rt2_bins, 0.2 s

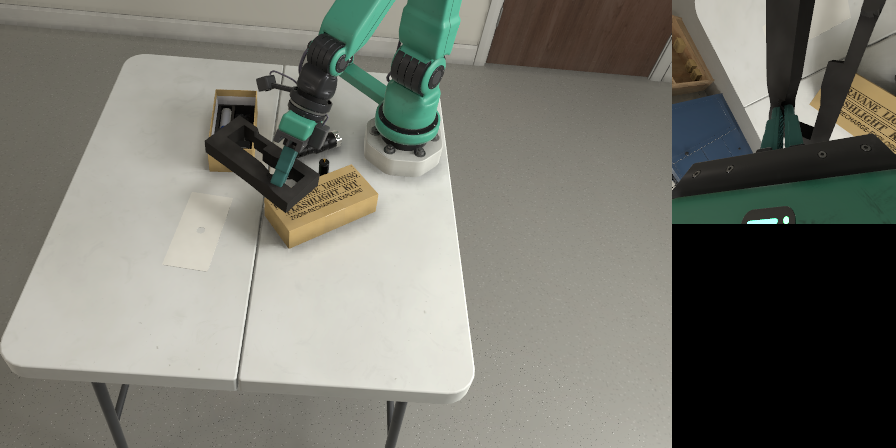R 379 36 176, 47 5 -88, -76 -48 -44, 5. Camera 860 618 920, -49 -45 -75, -73 68 7

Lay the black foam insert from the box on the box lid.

0 112 134 129 118 134 155 240
